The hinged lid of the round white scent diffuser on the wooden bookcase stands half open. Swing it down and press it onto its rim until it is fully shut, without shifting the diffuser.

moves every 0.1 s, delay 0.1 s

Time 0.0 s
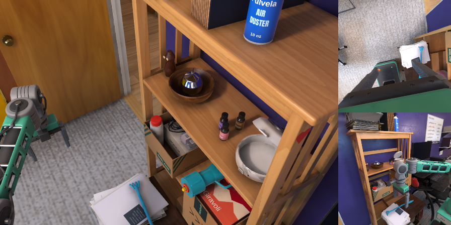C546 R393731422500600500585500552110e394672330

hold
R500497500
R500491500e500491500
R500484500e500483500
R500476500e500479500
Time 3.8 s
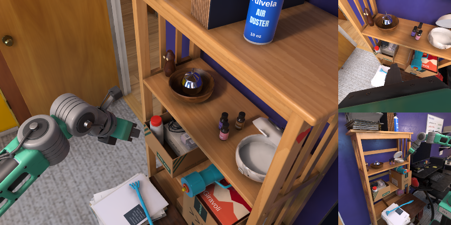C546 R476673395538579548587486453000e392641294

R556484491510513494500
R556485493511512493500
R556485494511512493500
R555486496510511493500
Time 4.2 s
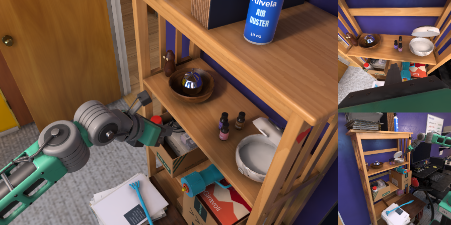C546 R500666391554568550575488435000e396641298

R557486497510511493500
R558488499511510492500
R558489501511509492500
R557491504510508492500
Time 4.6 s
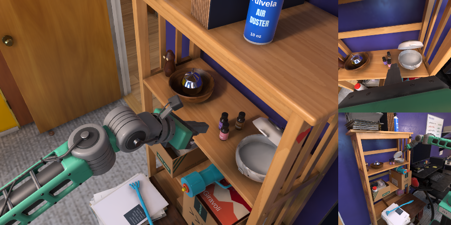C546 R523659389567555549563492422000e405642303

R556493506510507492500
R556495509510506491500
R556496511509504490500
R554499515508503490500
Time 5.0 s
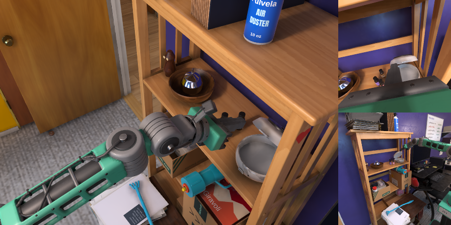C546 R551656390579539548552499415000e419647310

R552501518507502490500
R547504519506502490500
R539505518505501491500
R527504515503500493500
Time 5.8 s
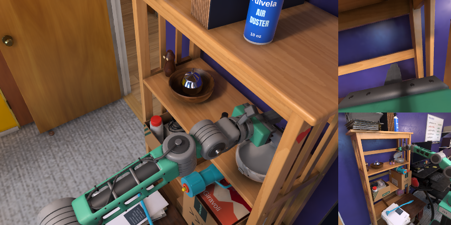C546 R581657400586516548548500413000e443666323

hold
hold
R499506501
R497512500
R492512497500500501500
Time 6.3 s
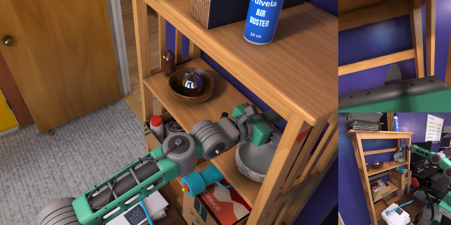C546 R581658401586516548549500413000e443666323

R487509493499500503500
R483510490498500504500
R481513488497500505500
R480518487496500505500
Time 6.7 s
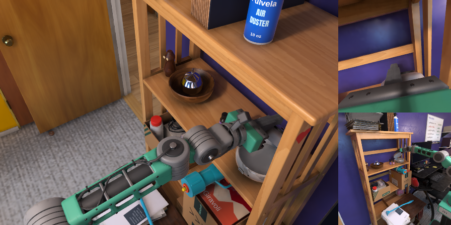C546 R577662399586518548549500413000e437660320

R480520487496500506500
R481522489497500507500
R484522490497500506500
R488519493497500505500
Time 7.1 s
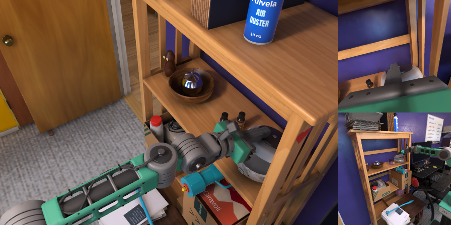C546 R567671393584528547549500413000e429654315

R491516495497500505500
R494513497498500504500
R497510498498500503500
R498508499
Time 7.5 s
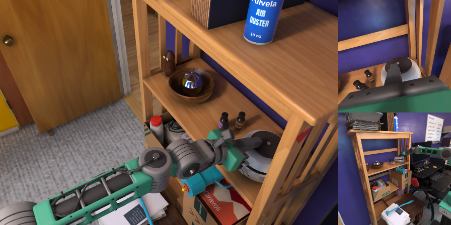C546 R563678390582535546549500413000e426652314

R499507499499500501500
R500506500
R500505500
hold
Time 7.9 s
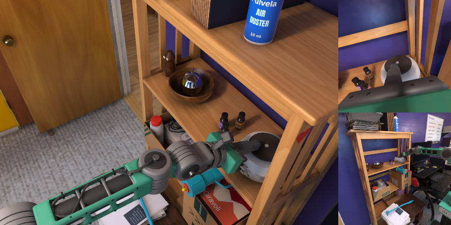C546 R563681390581537545549500413000e426652314

hold
hold
R499498500
R496491498499500502540
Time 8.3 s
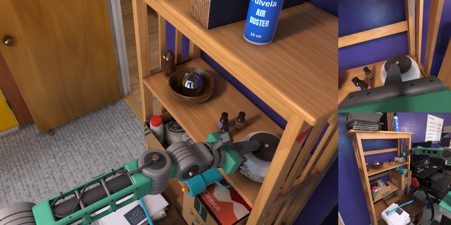C546 R563681390581536545549500413000e426652314

R487481492498500504540
R477476486497500505540
R470479483496500507540
R467486482496500508540
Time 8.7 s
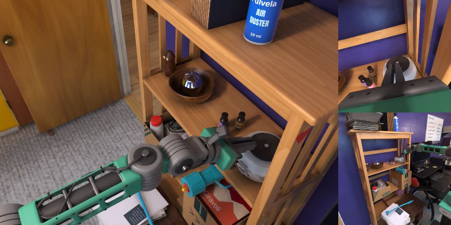C546 R556673386579543544549500413012e422649311

R465490481496500508540
R464492480496500507540
R466494481496500507540
R471496483496500507540
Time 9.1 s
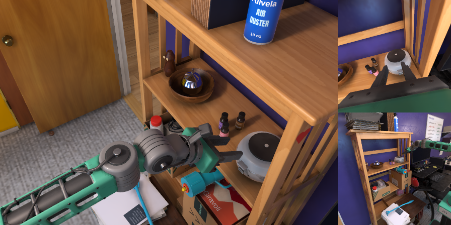C546 R541669378574553541549500413048e411644305

R479498488497500505540
R487500492498500503540
R494501497499500502540
hold
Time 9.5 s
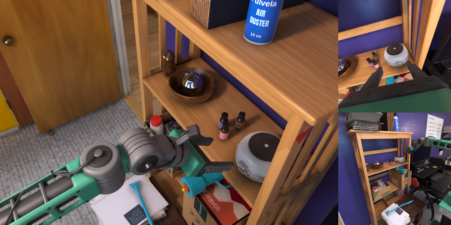C546 R533668373571558540549500413079e404643301

R500500500
hold
hold
hold
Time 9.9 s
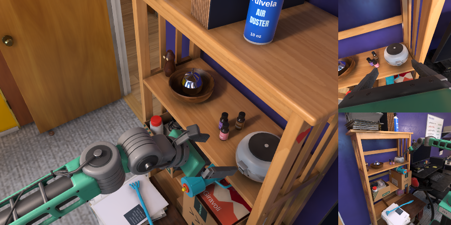C546 R532668373571559539549500413110e404643301

hold
hold
hold
hold
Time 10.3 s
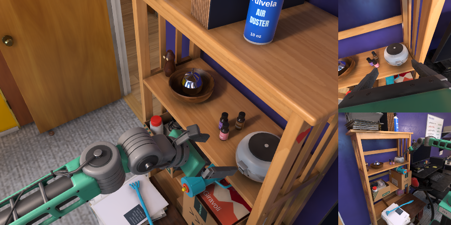C546 R533668373571559539549500413110e404643301

hold
hold
hold
hold
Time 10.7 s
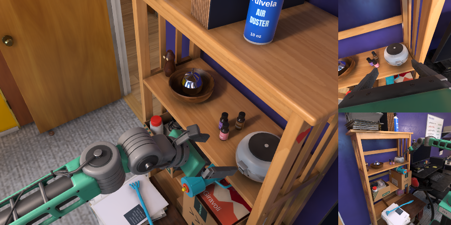C546 R533668373571559539549500413110e404643301

done
